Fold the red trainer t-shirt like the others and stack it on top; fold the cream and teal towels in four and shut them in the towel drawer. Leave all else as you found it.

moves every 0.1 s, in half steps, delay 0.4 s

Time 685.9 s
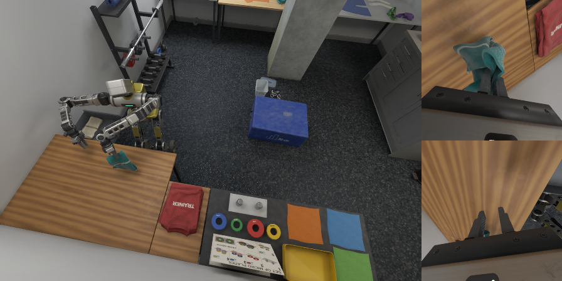C561 R251842422521593470489532594029e207800502 L335815387522593469555463425007e379766450

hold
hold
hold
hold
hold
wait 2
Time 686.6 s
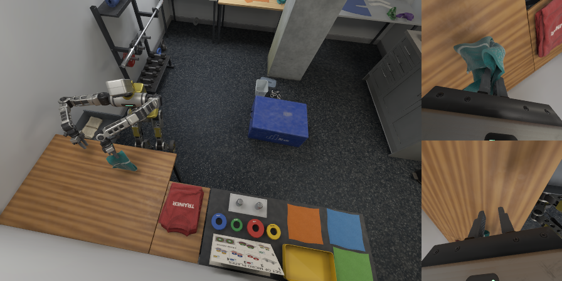C561 R251842422521593470489532594029e207800502 L335815387522593469555463425007e379766450

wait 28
R504500501499504490503 L497498501500508500500
R512500501500506483500 L493496503500520500500
R513498502499506480500 L492494504499524502500
R513498502498506477500 L492494504499524502500
R516498501498506477500 L492496504500524500500
R521500502499506480500 L493496503500524500500
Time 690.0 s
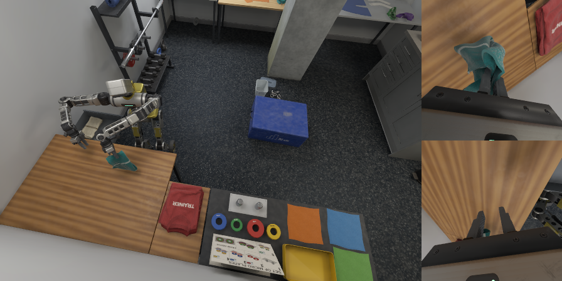C561 R251843422524592470492533594032e207800503 L335815387520593469551463423007e379766450

R522500503499506480503 L493496503500524500500
R522498503499506480500 L493496503500524500500
R521498502500506478500 L492496504500526500500
R521500502498506477500 L492496504501526498500
R521500502497506479500 L494496506501524498500
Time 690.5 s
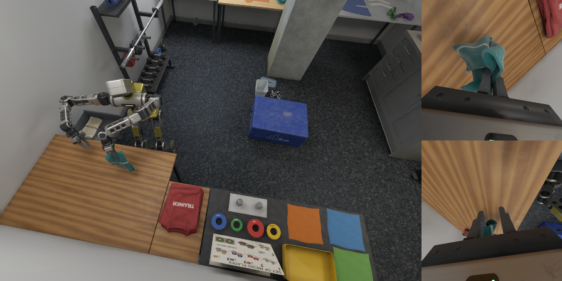C561 R257842422542585467505534594035e206801507 L333813388511593464530462413007e385765450

R521498505499506480503 L492496504502524501500
R521498505499506480500 L493496503502524501500
R522498503499506480500 L495496504500524500500
R525498502500506478500 L492496504500524500500e513496502
R528498505498506477500 L492496504500526500500e511494502
